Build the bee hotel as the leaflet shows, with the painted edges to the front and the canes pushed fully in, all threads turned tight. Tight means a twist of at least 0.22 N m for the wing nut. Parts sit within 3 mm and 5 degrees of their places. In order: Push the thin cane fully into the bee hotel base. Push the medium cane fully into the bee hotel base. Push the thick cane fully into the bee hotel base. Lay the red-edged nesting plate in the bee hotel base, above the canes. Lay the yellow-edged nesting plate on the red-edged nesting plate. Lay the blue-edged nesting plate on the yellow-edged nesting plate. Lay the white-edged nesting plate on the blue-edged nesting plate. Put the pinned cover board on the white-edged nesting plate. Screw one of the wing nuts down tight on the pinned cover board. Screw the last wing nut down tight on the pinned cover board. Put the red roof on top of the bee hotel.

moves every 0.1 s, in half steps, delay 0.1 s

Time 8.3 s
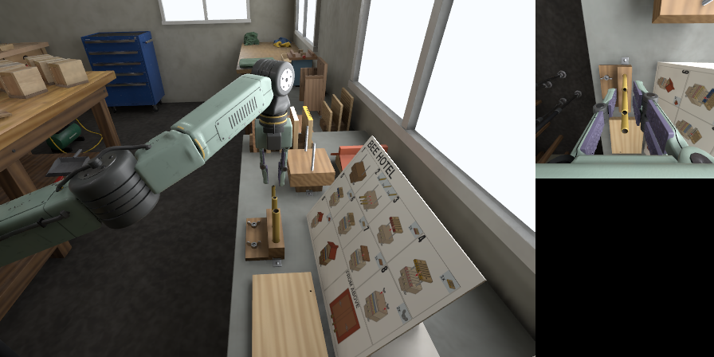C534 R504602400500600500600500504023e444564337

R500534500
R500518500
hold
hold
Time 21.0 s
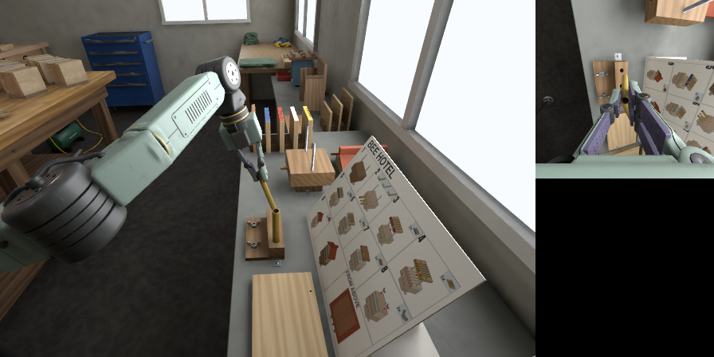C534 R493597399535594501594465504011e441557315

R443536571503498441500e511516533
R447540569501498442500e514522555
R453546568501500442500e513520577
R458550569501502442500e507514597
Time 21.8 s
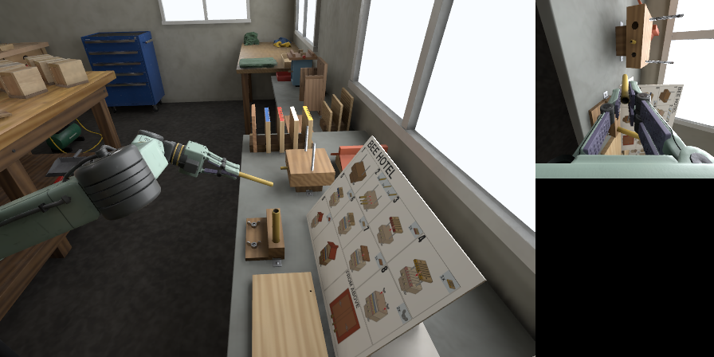C534 R473615428593535503535406501011e443564345

R504544552501500457500e469526605
R521532537501498468500e473520574
R532520520501498483500e486512537
R531508509498500494500
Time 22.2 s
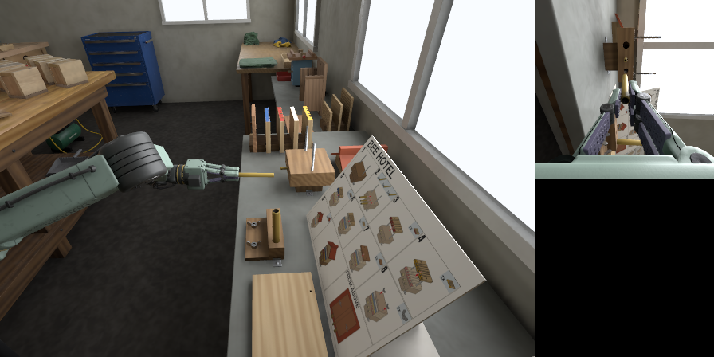C534 R473625439600503504503400500011e436570368

R522500501
hold
hold
hold
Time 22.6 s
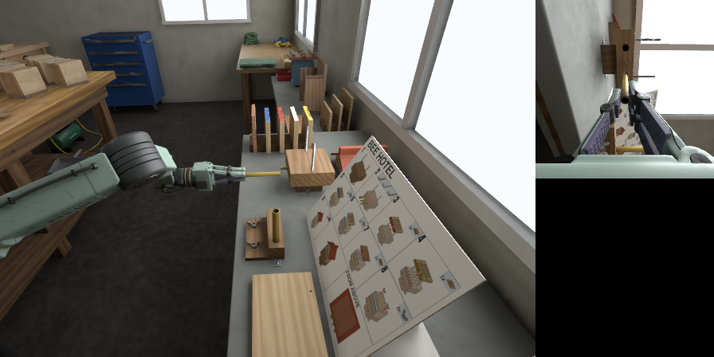C534 R477626440600500504500400500011e436571369

R509500499
R518500498
R526500500
R529500501502500499500
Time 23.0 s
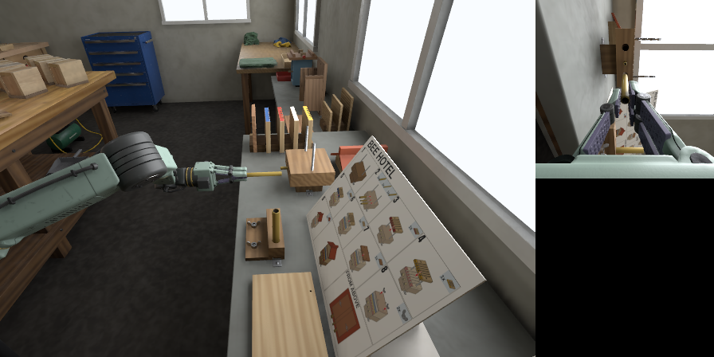C534 R479626440600500504500400500011e436571369

R529500501
R524500501
R514500500
hold
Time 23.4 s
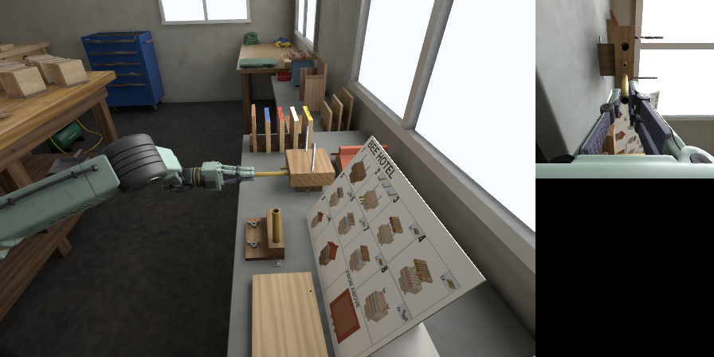C534 R485626440600499503499400499011e436571368

R500500500
hold
R504500500
R522500501
R545500500
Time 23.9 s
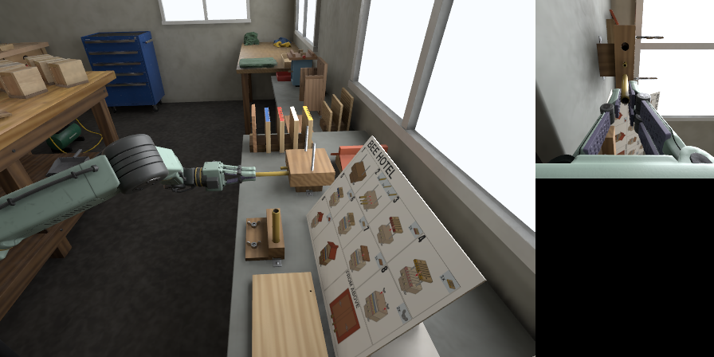C534 R486626440600499504499400499011e437571367

R564500500
R572500502
R575502502
R572502502
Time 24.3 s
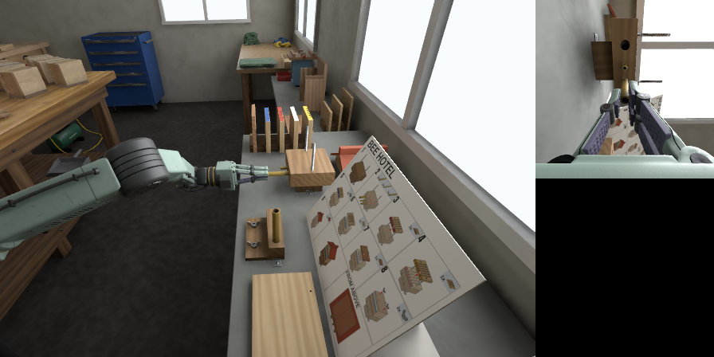C534 R498626441600499503499400499011e438573366

R555500501
R540500500
R529500501
R522500501
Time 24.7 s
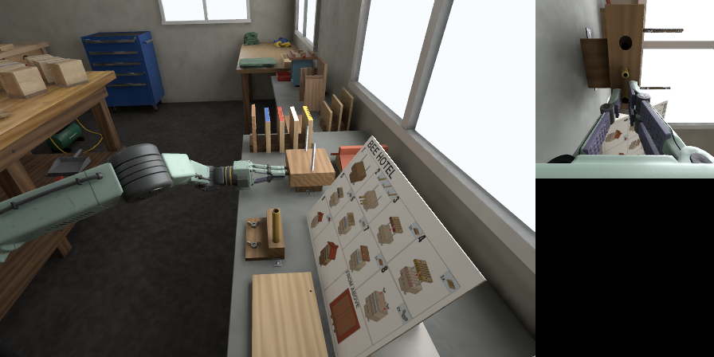C534 R510626441600499503499400499011e439575365

hold
hold
R500502500
hold
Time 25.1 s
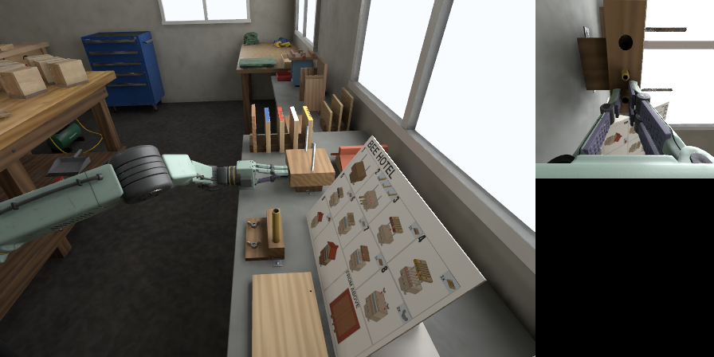C534 R512626441600499503499400499011e439576365

hold
hold
R500500500
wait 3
R500500500500500500514
hold
hold
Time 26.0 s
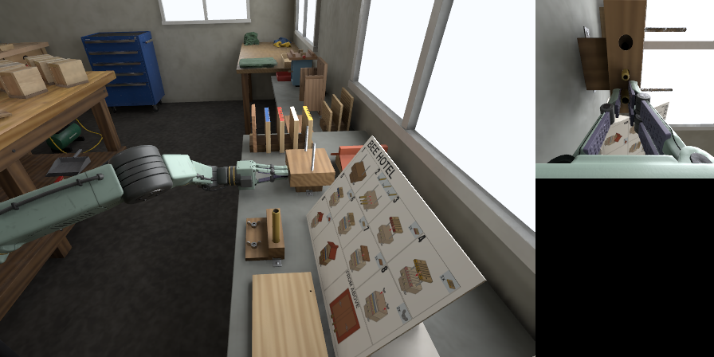C534 R512626441600499504499400499011e439576365

hold
hold
R488500500
R470500498498500501511
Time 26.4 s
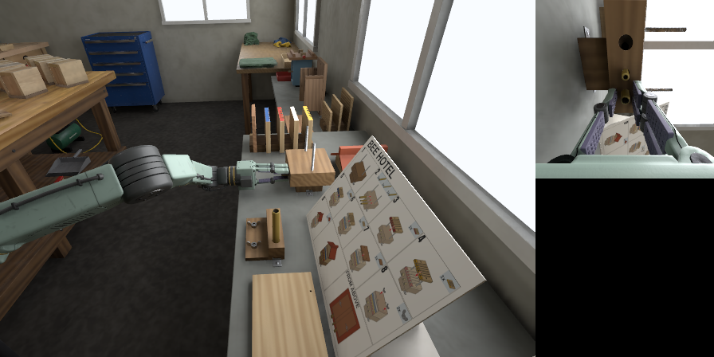C534 R512626441600499504499400499025e439576365

R456496490500500507500
R452490476501502516500
R466480450500502533500
R486472426499500550500e515430389
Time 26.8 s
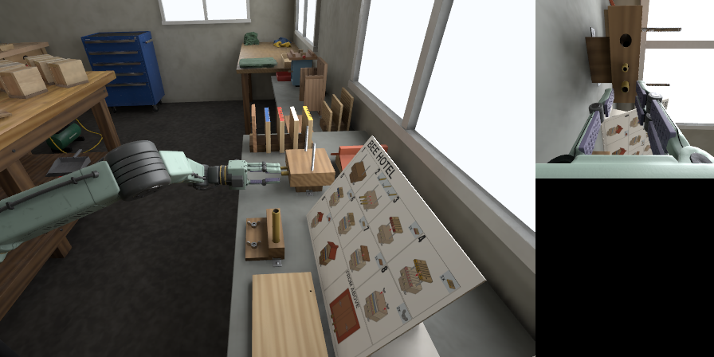C534 R504625439600505504505400500036e439571362

R502464406497500563500e523458346
R508458396498500572500e521490328
R507454391499500577500e512514339
R508450389499500577500e499514368
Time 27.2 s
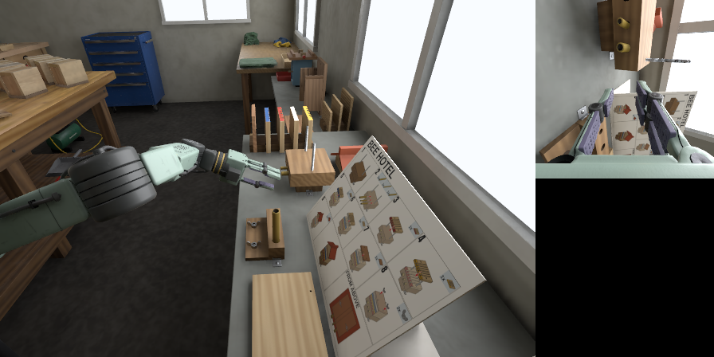C534 R502619421589546503546411502036e444562333

R507450387500500578500e490502402
R506452390499500577500e488496436
R503454396499500574500e493498467
R503458404501500568500e499502491
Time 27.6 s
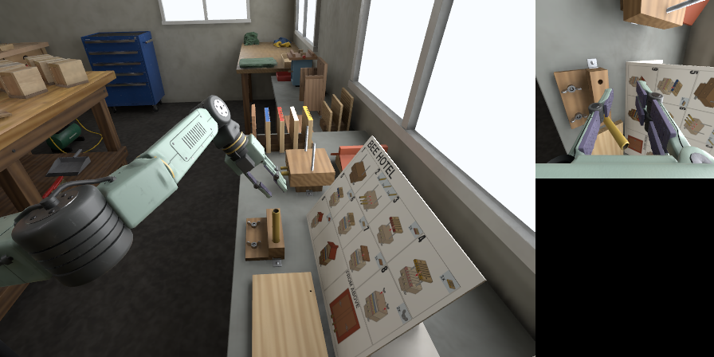C534 R504608397552586501586448503036e443563312

R501464419499500558500e498492508
R499470432499500548500e502490518
R500476451499500536500
R502484466499500524500
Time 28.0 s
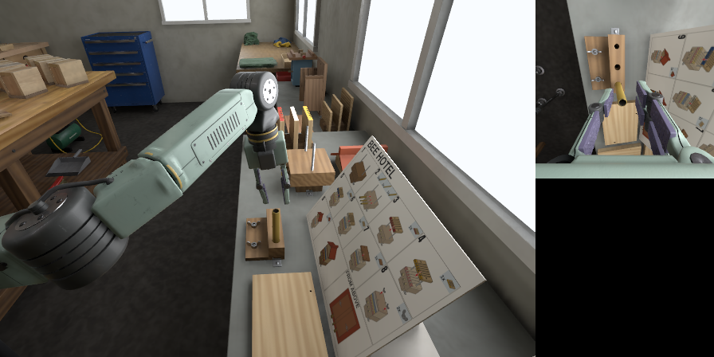C534 R504601380512599501599488504036e442562311

R501492483499500513500
hold
hold
R502502499500500500496
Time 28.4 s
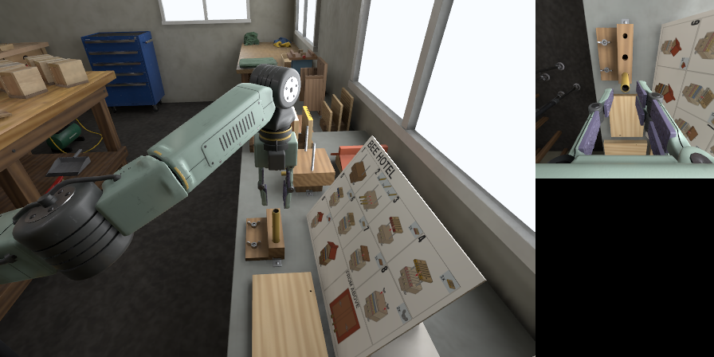C534 R504599375500600500600500504036e443562314

R502516499
R503530498
R502542499
R501546497
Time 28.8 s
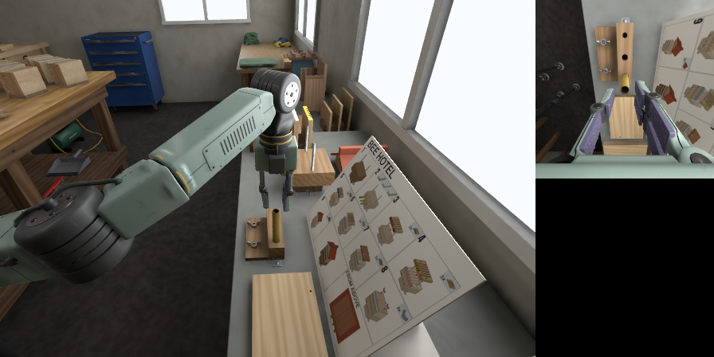C534 R505602375500600500600500504032e443564313

R499540498
R500526500
R501512502
hold
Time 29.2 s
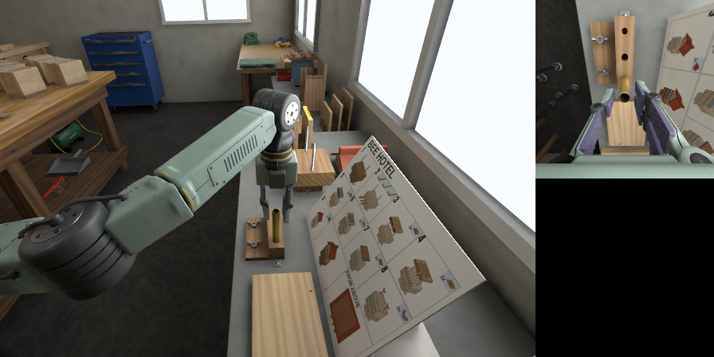C534 R505610375500600500600500504032e444567311

R500500500
R500500500500500500468
hold
hold
hold
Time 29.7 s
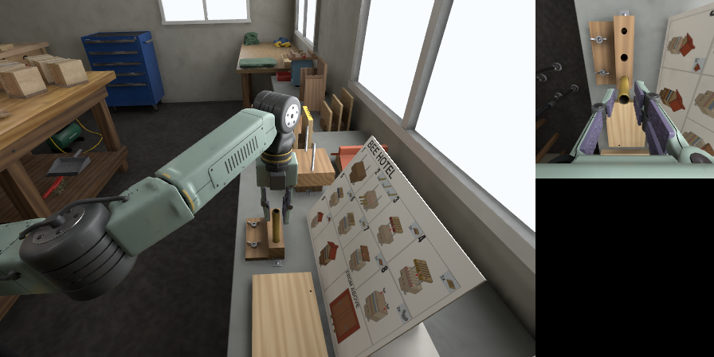C534 R505610375500600500600500504027e444568311

hold
hold
hold
hold
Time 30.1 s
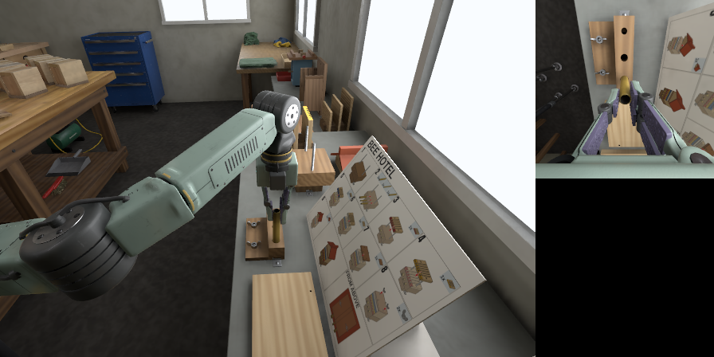C534 R505610375500600500600500504016e444568311

hold
hold
R500476500
R498452501
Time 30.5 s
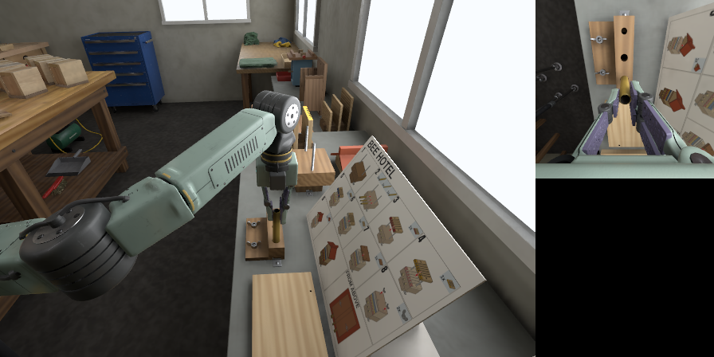C534 R505610375500600500600500504016e444568311

R494434506500500496500
R491434515499500491500
R477456538499500479500
R460482563500500467500
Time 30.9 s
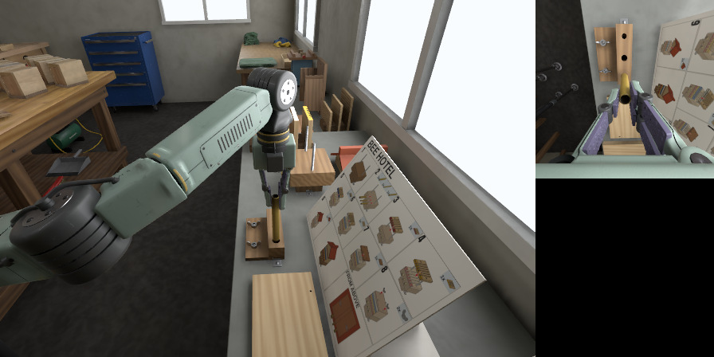C534 R504598376503600500600497504016e442562313

R444504587501500452500
R436514602502500444500e496494493
R435524610503498441500e510516520
R437530613503498441500e520528547
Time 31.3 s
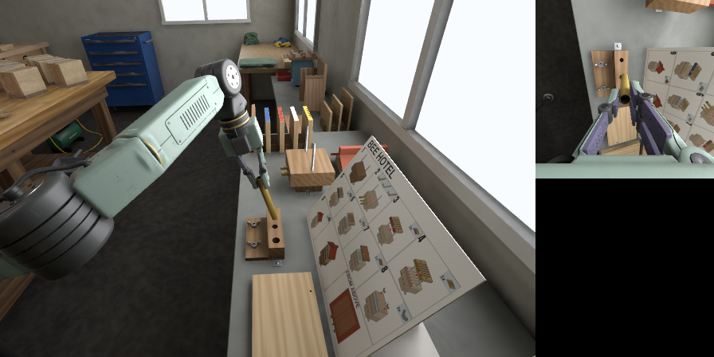C534 R493597393534594500594466503016e440557310

R441534613503500441500e516512575
R446538610503500441500e509498596
R451544609503500441500e503500617
R456550610501500442500e497514637
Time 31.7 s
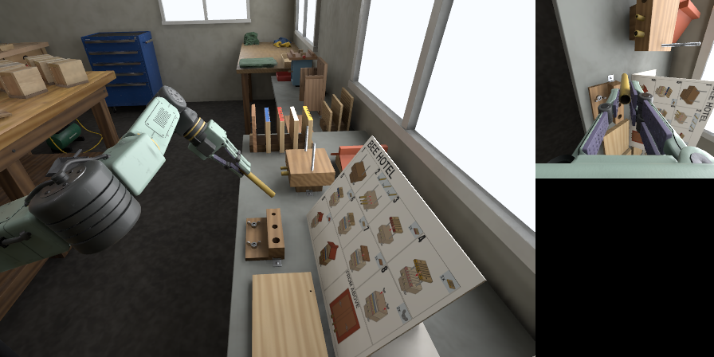C534 R480604416571570502570429503016e443560325

R463556611500500441500e486522653
R471558608501500442500e473534659
R476558605501500442500e462550657
R486554594502500447500e449550641
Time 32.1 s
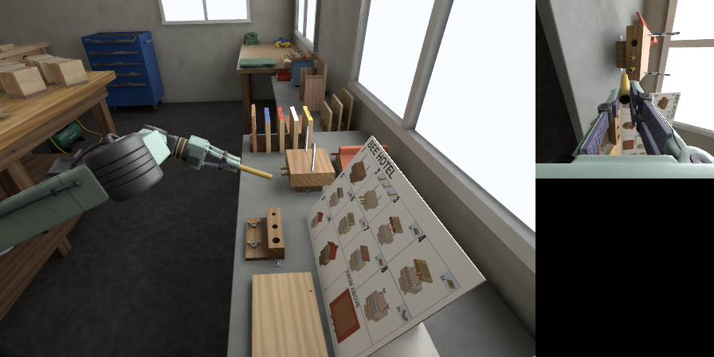C534 R472616440594534503534406501015e439564356

R504544578501498457500e452550611
R522530557501498468500e467548571
R534520531501500483500e485536533
R536510513
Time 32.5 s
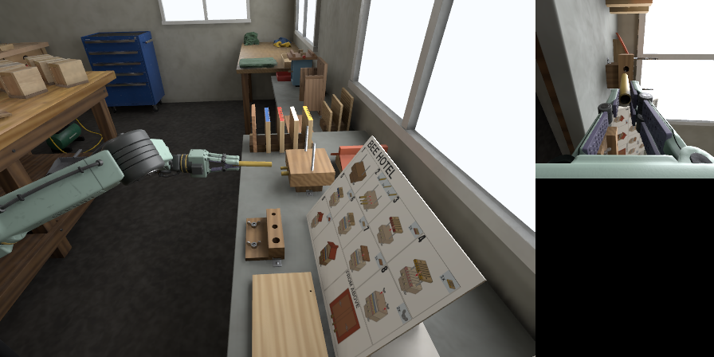C534 R471625457600503504503400500015e430575380

R526500500
hold
hold
hold
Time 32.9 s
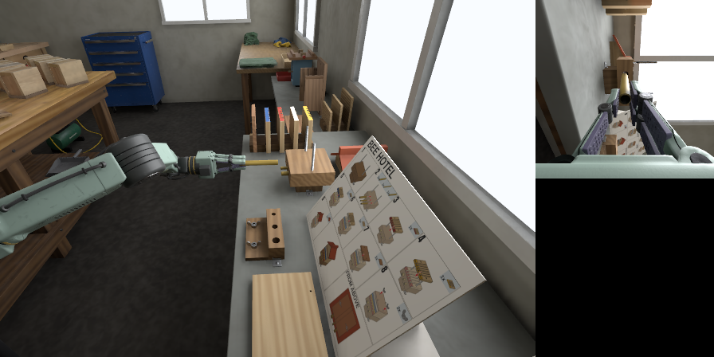C534 R476626458600500504500400499015e429577381

hold
hold
R511500498499500498500
R521502499499498498500
R528502499
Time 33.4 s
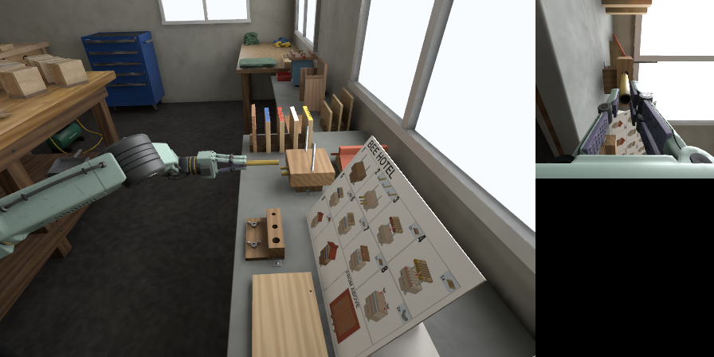C534 R477626458600500504500400500015e430577381

R529500501
R529500501
R526500500
R516500499
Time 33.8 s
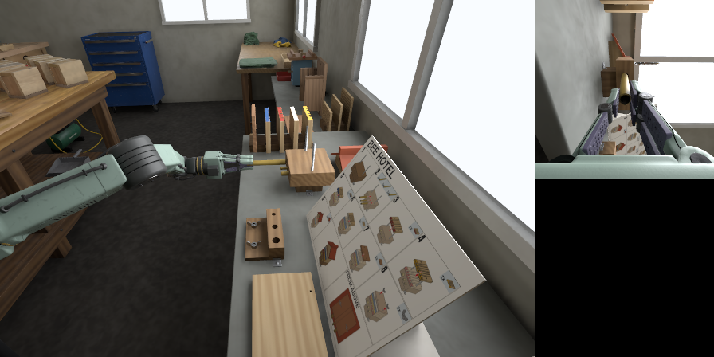C534 R483626459600500505500400500015e430578380

hold
hold
R506500498
R503500498
hold
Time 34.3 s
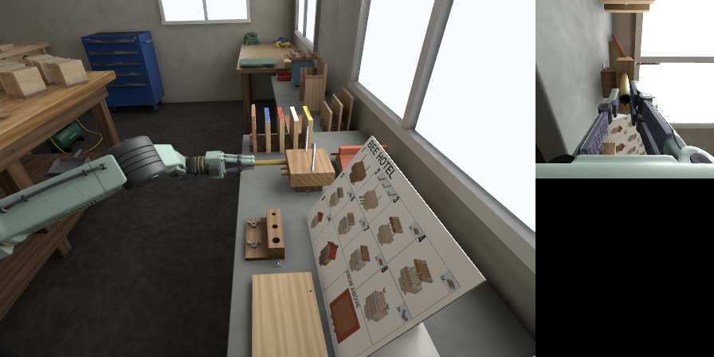C534 R483626459600500505500400500015e431578380

R504498495
hold
R505500497
R503504498
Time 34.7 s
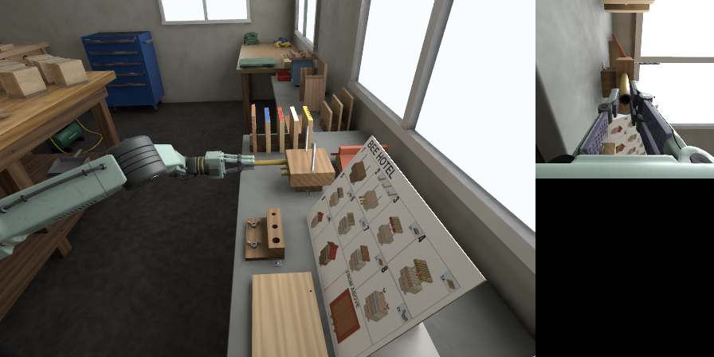C534 R484626458600500506500400500015e431577379

R504504500
R504504502
R504502502
R504500502
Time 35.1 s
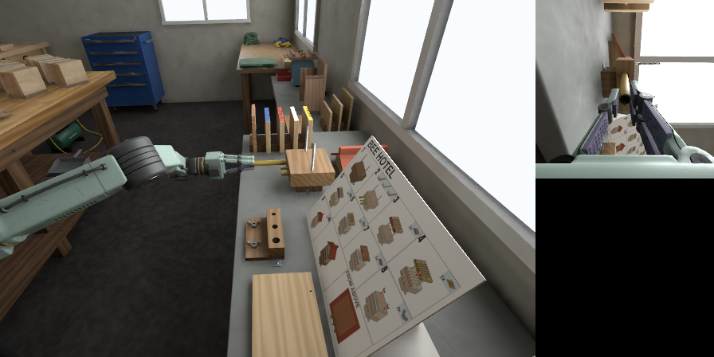C534 R483627459600499505499400500015e431578380

R504498502
R504496502
R504496500
R503496498
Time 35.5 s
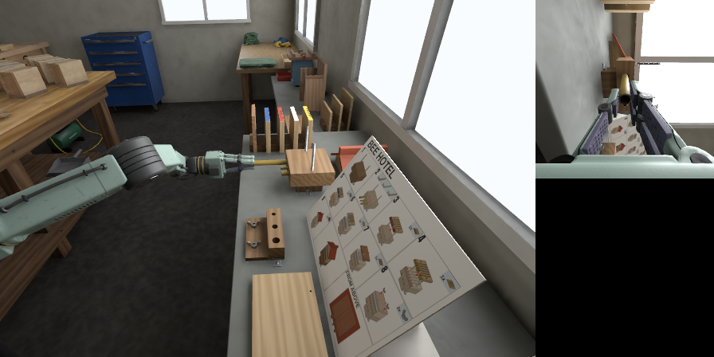C534 R483626459600500505500400500015e430578380

R504496495
R504496495501500497500
R504498495
R505500497
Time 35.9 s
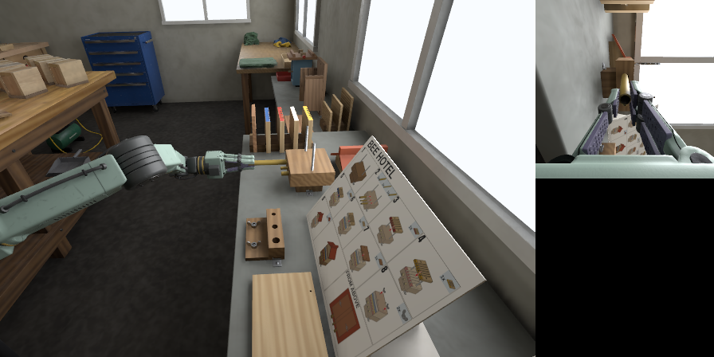C534 R484626458600500505500400500015e431577379

R504504502
R502502503
R504500502
R503500501
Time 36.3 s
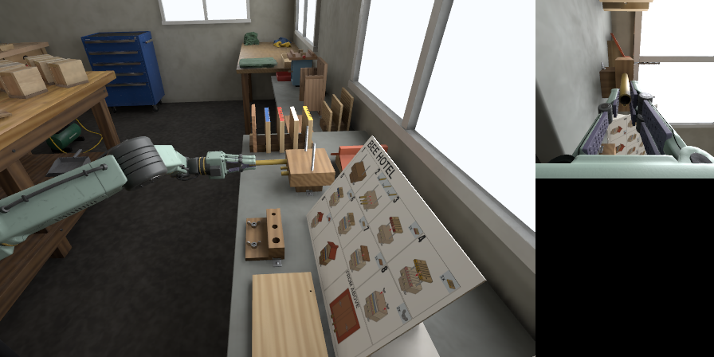C534 R485626458600499505499400500015e431578380

hold
hold
R522500501
R546500502
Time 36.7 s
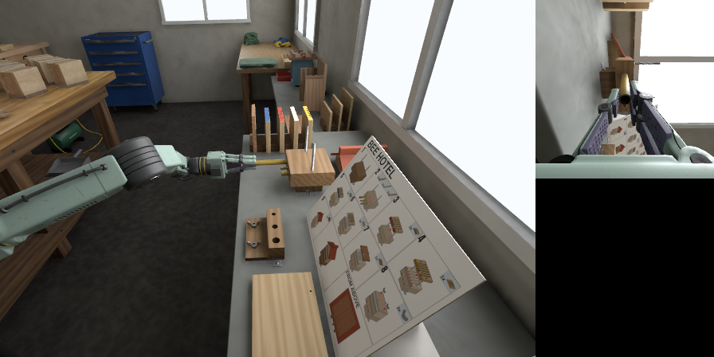C534 R485626459600499505499400500015e431578380

R567500501
R571500500
R574500501
R572500502
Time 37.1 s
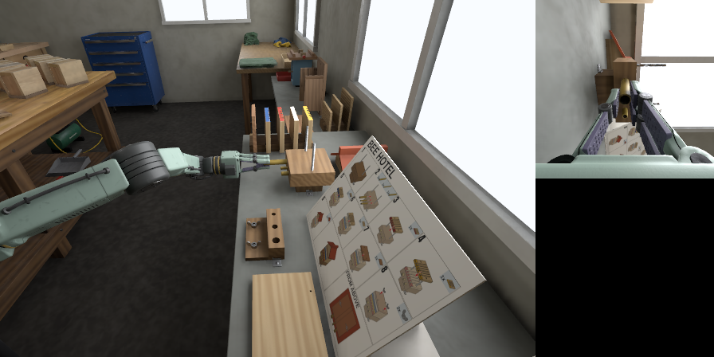C534 R499626459600499505499400500015e432580379

R556500502
R543502501
R529502501
R519502500
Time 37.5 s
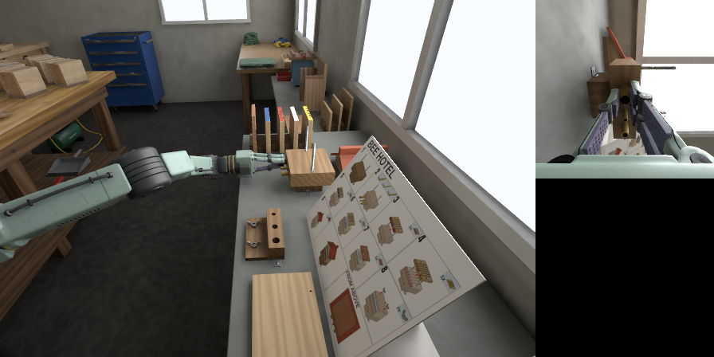C534 R510626460600499505499400500015e432584379

R512502500
hold
hold
R500502500
hold
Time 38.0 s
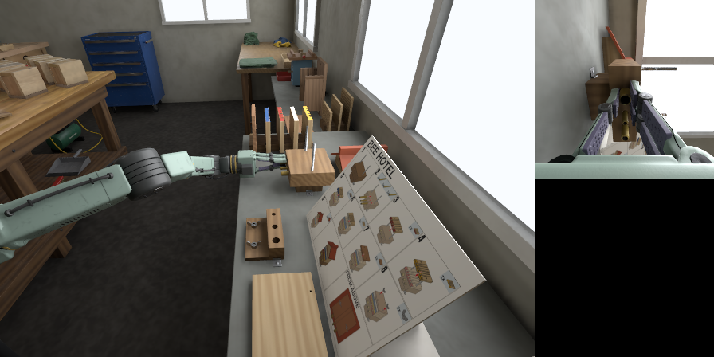C534 R511626460600499505499400500015e432585379

hold
R503502501
R500500500
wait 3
R500500500500500500514
hold
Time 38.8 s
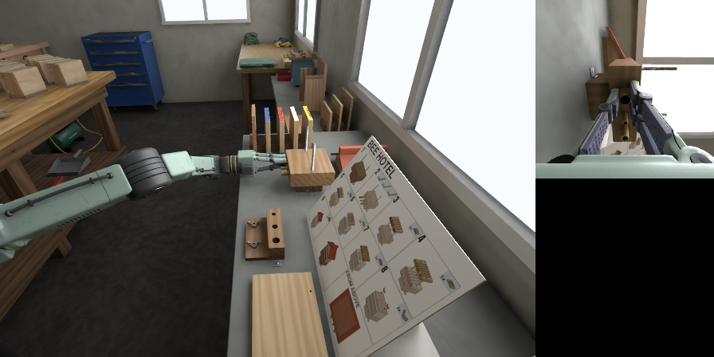C534 R511626460600499505499400500015e432584379

hold
hold
hold
R488500500
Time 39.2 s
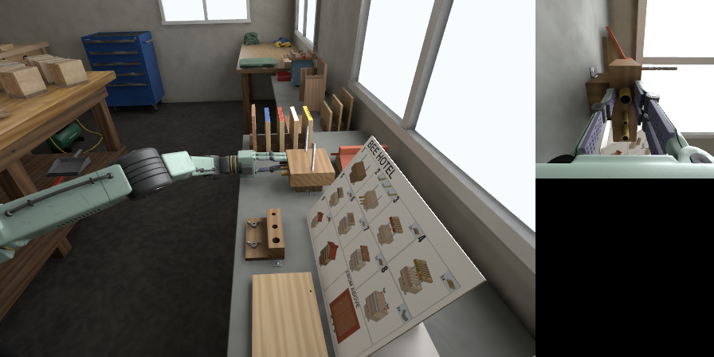C534 R511626460600499505499400500029e432584378

R471502499500500500506
R450496492500496507500
R432488479500492519500
R427472459501484535500
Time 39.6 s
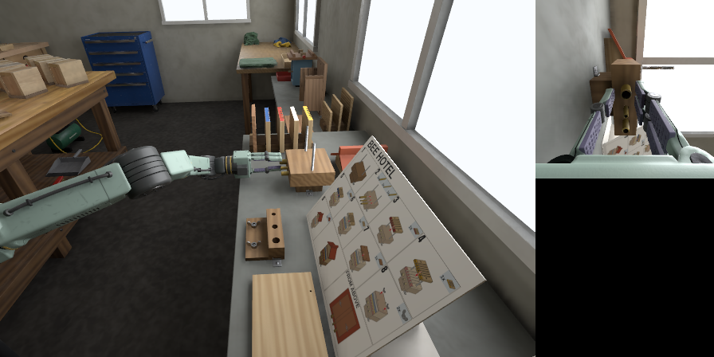C534 R505626459600501506501400500035e433581377

R428464442502474551500
R431456428501470561500e528396335
R426454424501468566500e529444314
R422452426502466567500e526492309
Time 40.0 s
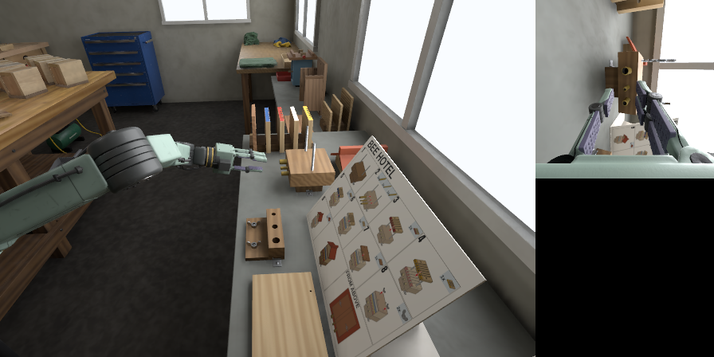C534 R490620448592532522533406503035e439561353

R424450425502464567500e519532320
R424448425502464567500e505542343
R424448425502466567500e493534372
R421448424503464569500e487532397
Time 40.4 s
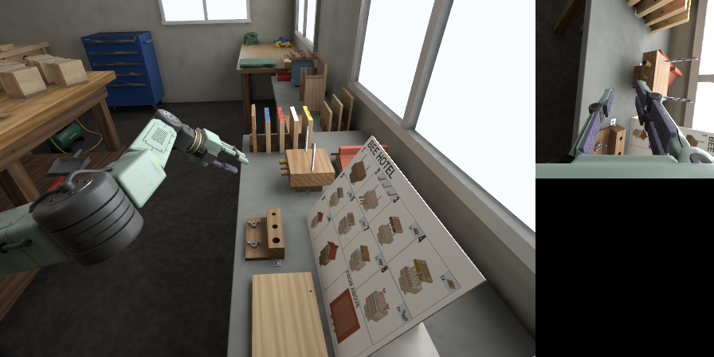C534 R474610432559569541570431515035e444564316

R421446424503464569500e490542421
R425448427503466564500
R432452434501468558500
R441460445502474551500
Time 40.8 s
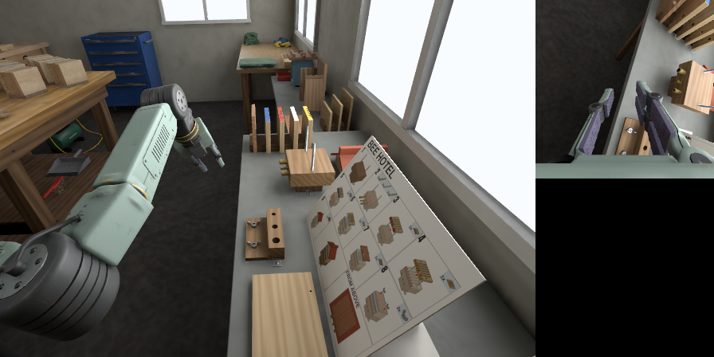C534 R458599416510585551588469535035e442572298

R452468454502478544500
R464476466500484533500
R479484478499488522500
R488490489
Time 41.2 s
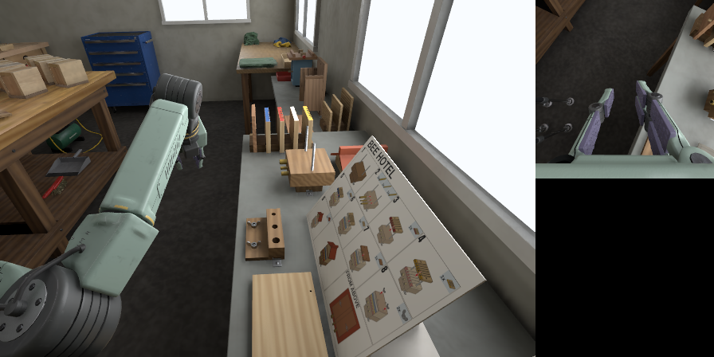C534 R448592406476583550587495549035e442578295

R495496496500496504500
R499500498
hold
hold
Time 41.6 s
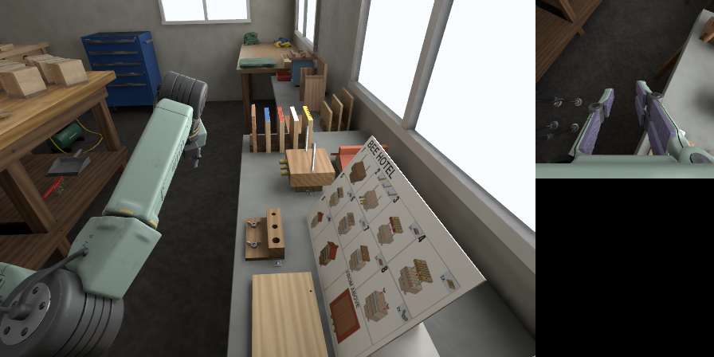C534 R446591404471582550586499552035e442579295

B500501500
B501503499
B503505497
B505508496
